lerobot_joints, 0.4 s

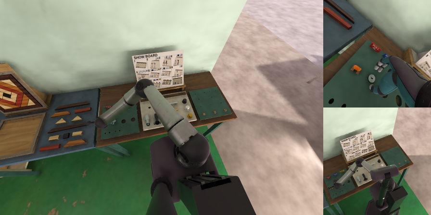R joints -25 88 56 78 61 -70 -63, 444 458 918, 0 0 -100, 100 0 0, 48, tips 15 15 124, 24 78 125, 7 78 125, -10 40 66, -21 39 59. Torso joints 883. Base. Head -12 60. Camera 8 143 1751, 49 -10 -87, -20 -98 0
{"j1.pos": -25.1, "j2.pos": 87.6, "j3.pos": 56.4, "j4.pos": 78.1, "j5.pos": 61.3, "j6.pos": -69.9, "j7.pos": -62.7, "grip.pos": 50, "thumb_x.pos": 14.6, "thumb_y.pos": 15.0, "thumb_z.pos": 124.4, "index_x.pos": 23.7, "index_y.pos": 78.0, "index_z.pos": 124.9, "middle_x.pos": 6.5, "middle_y.pos": 78.4, "middle_z.pos": 125.1, "ring_x.pos": -9.8, "ring_y.pos": 40.5, "ring_z.pos": 65.9, "little_x.pos": -21.1, "little_y.pos": 38.6, "little_z.pos": 59.4, "t1.pos": 882.6, "forward.pos": 0.0, "left.pos": 0.0, "turn_left.pos": 0.0, "pan.pos": -11.5, "tilt.pos": 60.1}

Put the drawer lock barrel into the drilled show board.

{"j1.pos": -25.9, "j2.pos": 89.7, "j3.pos": 55.1, "j4.pos": 76.2, "j5.pos": 60.1, "j6.pos": -68.6, "j7.pos": -62.0, "grip.pos": 39, "thumb_x.pos": 14.6, "thumb_y.pos": 20.0, "thumb_z.pos": 124.4, "index_x.pos": 23.7, "index_y.pos": 73.0, "index_z.pos": 124.9, "middle_x.pos": 6.5, "middle_y.pos": 73.4, "middle_z.pos": 125.1, "ring_x.pos": -9.9, "ring_y.pos": 40.6, "ring_z.pos": 65.8, "little_x.pos": -20.8, "little_y.pos": 38.7, "little_z.pos": 59.4, "t1.pos": 882.6, "forward.pos": 0.0, "left.pos": 0.0, "turn_left.pos": 0.0, "pan.pos": -11.5, "tilt.pos": 60.1}
